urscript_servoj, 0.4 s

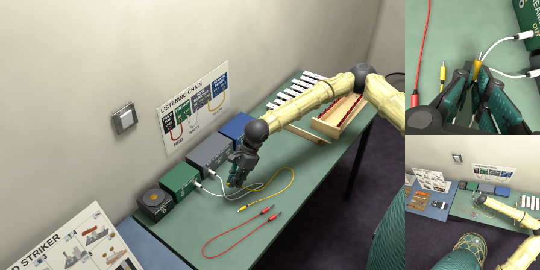R joints 89 39 87 114 -95 -63 17, 694 16 91, 15 38 -91, 86 -51 -7, 10. Torso joints 571. Camera 143 692 1133, 53 -52 -67, -75 -66 -9
servoj([1.5473, 0.6844, 1.5246, 1.9816, -1.6592, -1.1072, 0.2891])
rq_move(233)
set_torso([0.571])

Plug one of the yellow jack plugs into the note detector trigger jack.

servoj([1.4625, 0.8640, 1.5927, 1.9357, -1.4759, -0.9798, 0.3784])
rq_move(255)
set_torso([0.572])
